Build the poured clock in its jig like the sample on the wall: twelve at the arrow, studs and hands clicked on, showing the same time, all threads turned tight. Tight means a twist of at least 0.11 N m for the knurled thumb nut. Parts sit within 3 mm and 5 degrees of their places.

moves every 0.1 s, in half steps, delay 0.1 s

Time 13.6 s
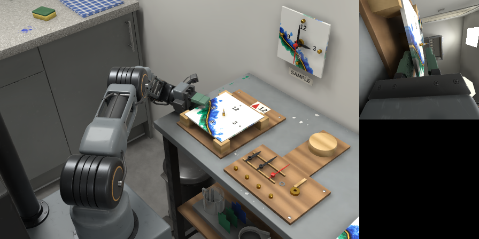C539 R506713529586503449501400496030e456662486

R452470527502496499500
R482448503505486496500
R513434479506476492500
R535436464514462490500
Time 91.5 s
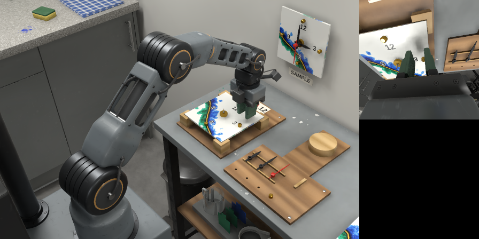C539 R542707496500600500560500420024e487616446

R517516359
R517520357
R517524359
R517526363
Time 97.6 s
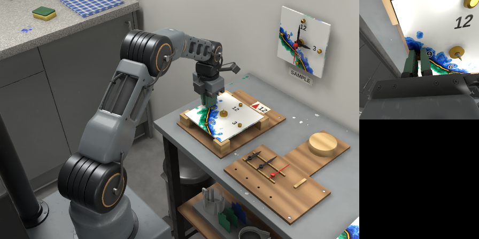C539 R512714530500600500560500420010e476624464

R500502500500500500500
R500494500
R500492500
R500492500
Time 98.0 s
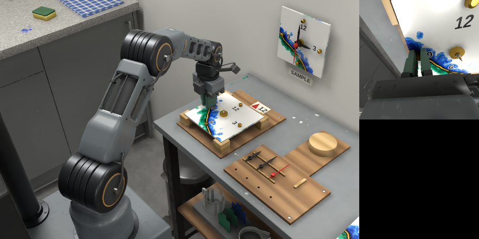C539 R512713530500600500560500420011e476624464

hold
R500496500
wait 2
R500502500
R500504500500500500513
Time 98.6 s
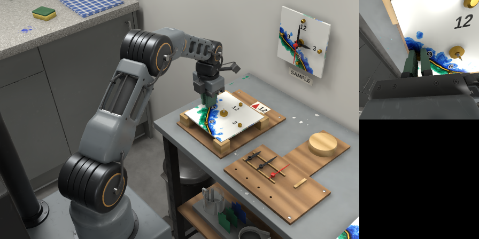C539 R512713530500600500560500420011e476624464

R500504500
R500502500
hold
hold
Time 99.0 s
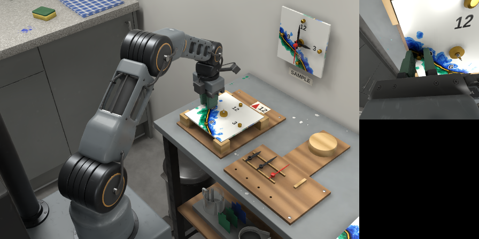C539 R512714530500600500560500420024e476624464

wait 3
R500486500
R503472495
R513454469
R529450437
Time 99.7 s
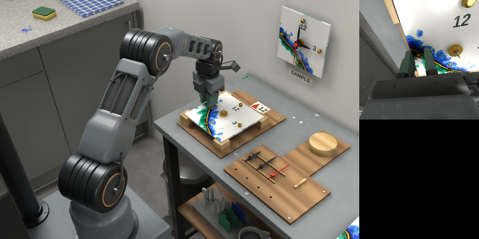C539 R513709528500600500560500420024e476621461

R543462409
R551486392
R555504385
R554516383
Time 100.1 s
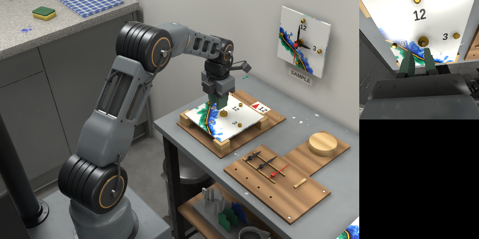C539 R522704510500600501560501420024e478612449

R556526382
R553532387
R551538394
R545542407
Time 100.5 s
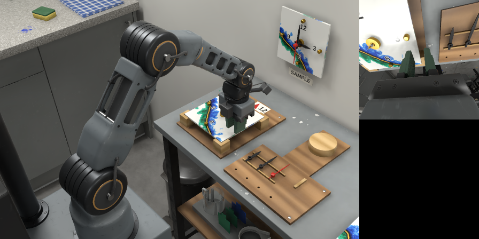C539 R533709486500600501560501420024e483609440

R533540429
R521532454
R510518478
R504508493
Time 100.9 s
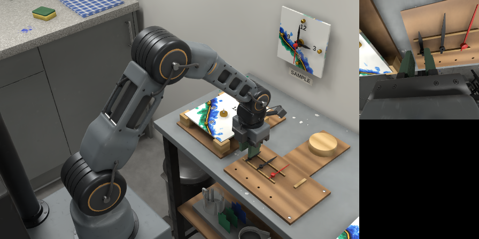C539 R539717473500600501560501420024e487611437

hold
hold
hold
hold
R500514500
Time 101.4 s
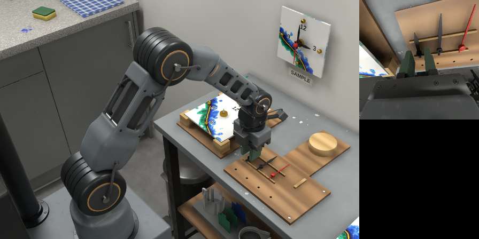C539 R540717473500600500560500420024e487611437

R498526501500500500477
R498522499
hold
hold
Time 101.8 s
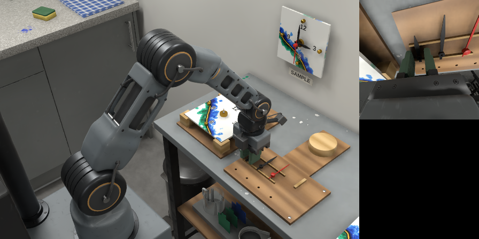C539 R539721473500600500560500420017e489612438

hold
hold
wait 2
R500486500
R498472507500504500500
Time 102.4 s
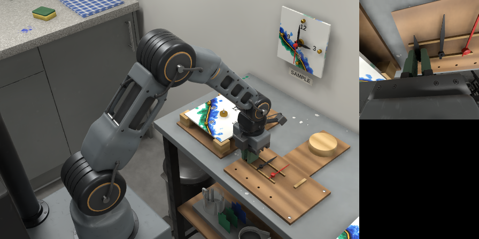C539 R539721473500600500560500420012e488612437

R489460533500532500500
R478456563500562500500
R468456585500588500500
R464462593500604500500
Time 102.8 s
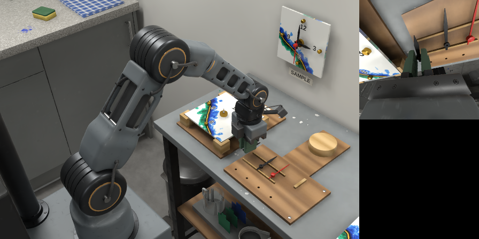C539 R535711484500600500526500403012e484610440

R463466597501614502500
R465472597502614501500
R467480596502610499500
R467486590502600499500
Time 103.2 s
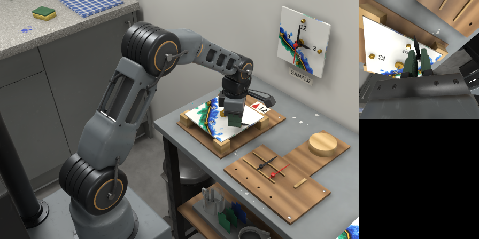C539 R529706501500600500457500410012e480612448

R472498573502574501500
R480506552502546501500
R489506526500522500500
R495502510500508500500
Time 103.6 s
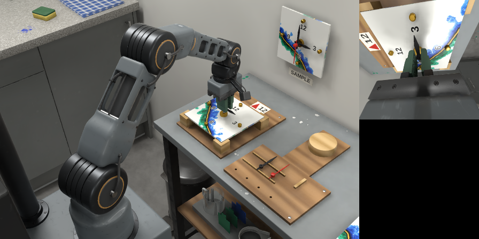C539 R523706515500600500420500439012e479616454

hold
R502500499
R502502499
R502512499500498500500
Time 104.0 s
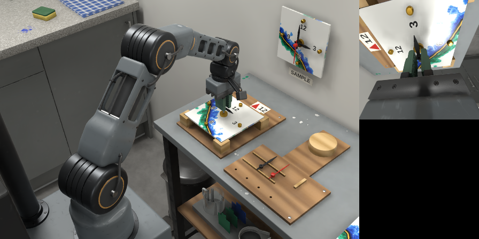C539 R523705515500600500420500440012e479616454

R502520499500496500500
R500524500500496500500
R500518500
R500510500
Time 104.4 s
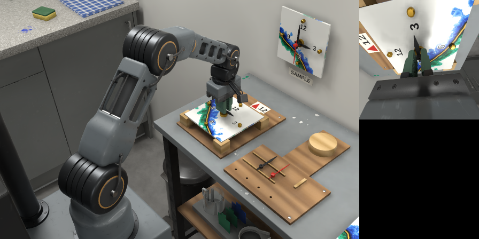C539 R523709515500600500421500438012e480618455

hold
hold
hold
R500506500
R500512500
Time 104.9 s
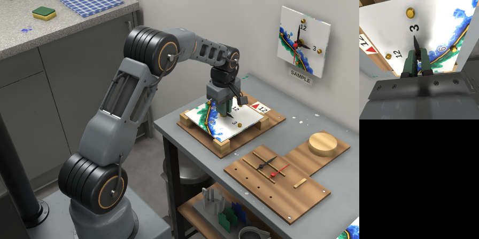C539 R523710515500600500421500438012e480618456

R500514500
R500516500
hold
hold
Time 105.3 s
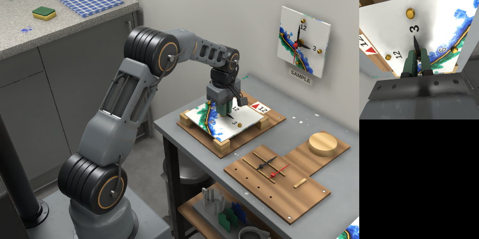C539 R523711515500600501421501438012e480619456

R500506500
R500496500
R500494500
hold
hold
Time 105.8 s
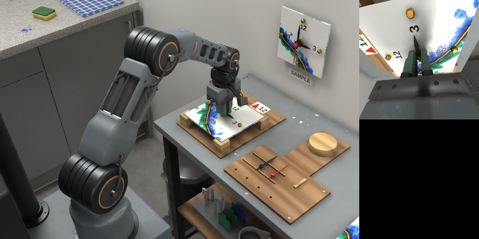C539 R523711515500600500421500438012e480618456

hold
R500500500
R500502500500500500511
hold
hold
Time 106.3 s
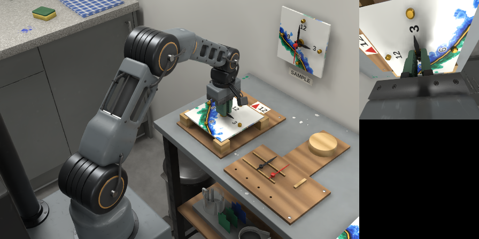C539 R523711515500600500421500438012e480619456

hold
hold
hold
hold
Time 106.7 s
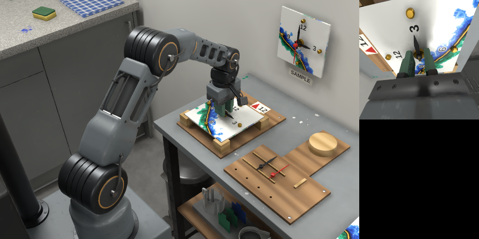C539 R523711515500600500421500438023e480618456

hold
R500480500
R502464493500496500503
R515466462500474500500
R533486423500446500500
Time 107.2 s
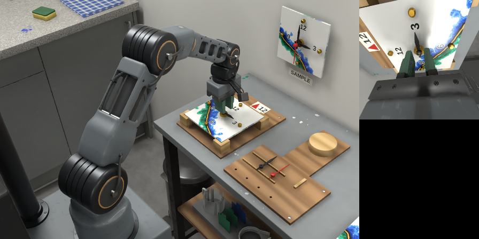C539 R525705511500600500429500429023e479615453

R547504394500416500500
R553516379499394498500
R554526375498384499500
R553530379498384499500
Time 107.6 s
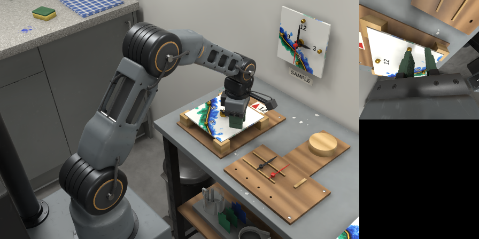C539 R535708489500600501486501401026e483610442

R550536384498388501500
R548538389498394501500
R536534414498424499500
R524528442498456499500
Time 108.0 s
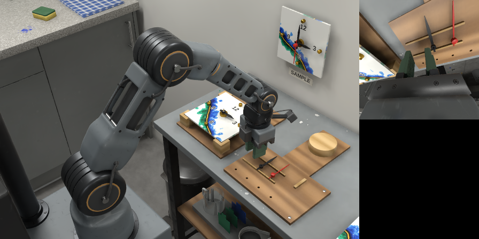C539 R545716466500600500556500417026e489611434

R512516471499482498500
R505506490500494500500
hold
hold
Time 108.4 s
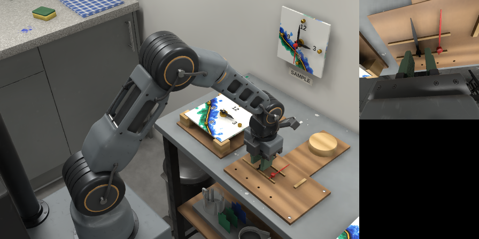C539 R546717463500600500560500420026e490611433

hold
hold
R501514502
R501524502500500500474
R501520502
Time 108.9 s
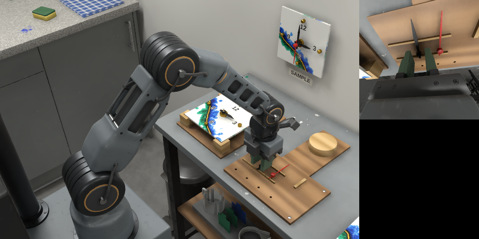C539 R546721464500600500560500420026e492613433

R500506500
hold
hold
hold
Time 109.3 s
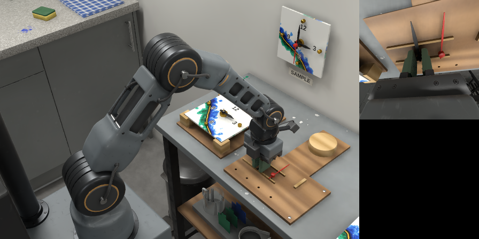C539 R546721464500600500560500420011e492613434

hold
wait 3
R500488500
R498472507
R483460539
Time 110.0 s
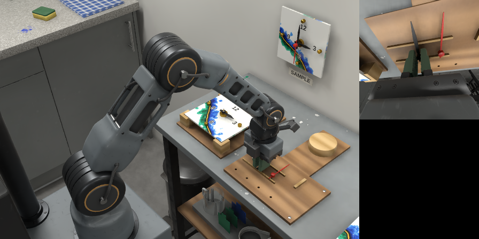C539 R546717465500600500560500420011e491612433

R467456577
R455456606
R450460616
R447466621
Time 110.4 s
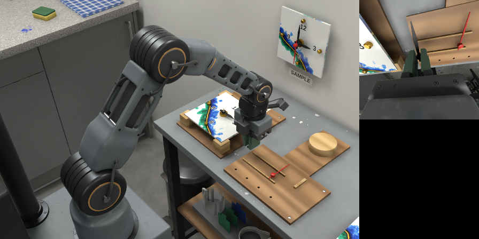C539 R538709483500600500560500420011e484610440

R446472623
R447478621
R452486609
R463498585
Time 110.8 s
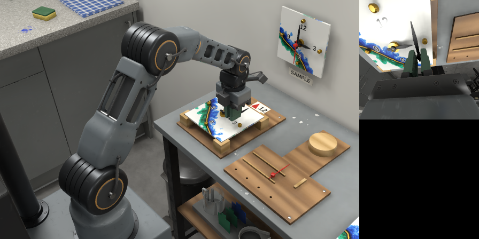C539 R527704508500600499560499420011e480614450

R474506558
R487506531
hold
hold
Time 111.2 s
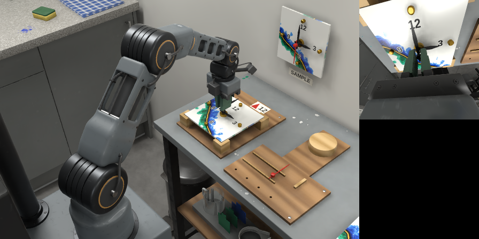C539 R523705516500600500560500420011e479616454

hold
hold
R502506499
R502514501
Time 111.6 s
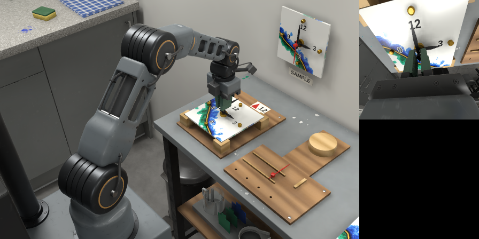C539 R523706515500600500560500420011e479617454

R502516501
R500514500
R499508498
hold
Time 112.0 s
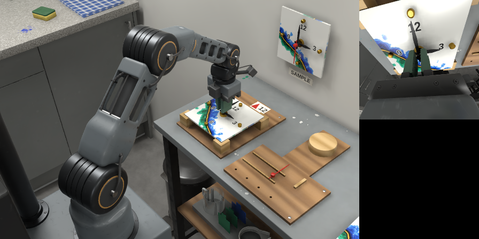C539 R523708516500600500560500420011e480618455

hold
hold
R500506500
R500512500
R500514500
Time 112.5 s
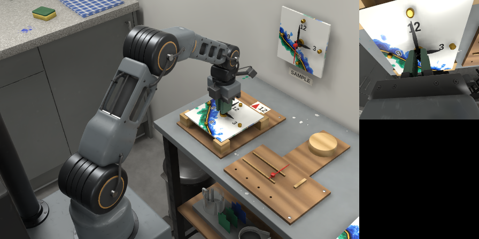C539 R523709516500600500560500420011e480618455

R500514500
hold
hold
R500506500
R500498500
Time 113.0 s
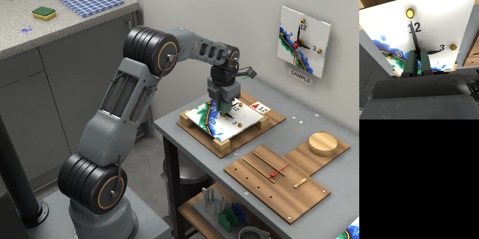C539 R523709516500600500560500420011e480618455

R500496500
R500494500
hold
hold
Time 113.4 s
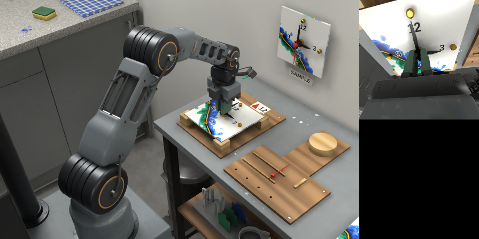C539 R523709516500600500560500420011e480618455

hold
R500500500
R500502500500500500512
hold
hold
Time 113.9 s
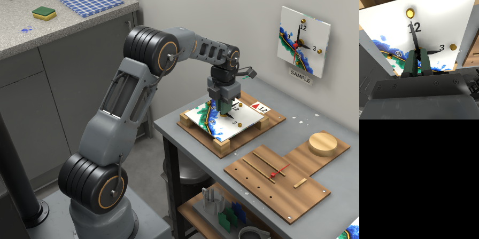C539 R523709516500600500560500420014e480618455

hold
hold
hold
R500488500
R502476493
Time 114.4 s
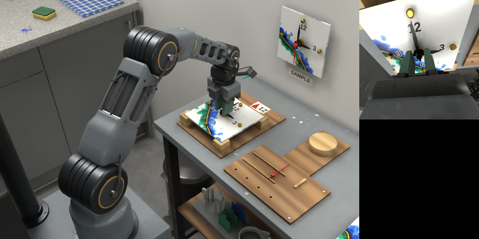C539 R523707516500600500560500420023e480618455

R518476463500500500503
R536486426
R549500399
R553510387
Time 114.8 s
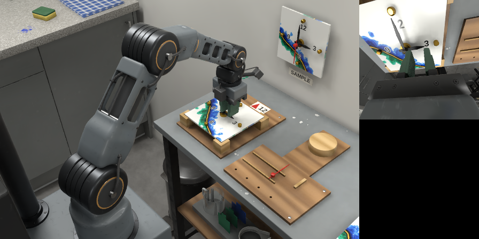C539 R530705503500600500560500420023e481613448

R555518380
R557520380
R556524382500498500500
R555528385
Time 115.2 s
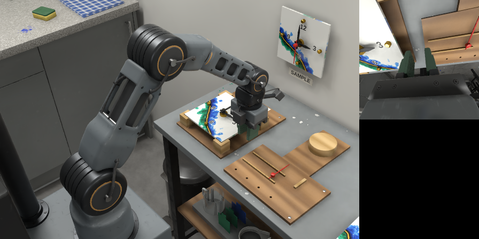C539 R541709479500600501561501420026e486610438

R552532390
R549532399498500499500
R537528424
R525522446
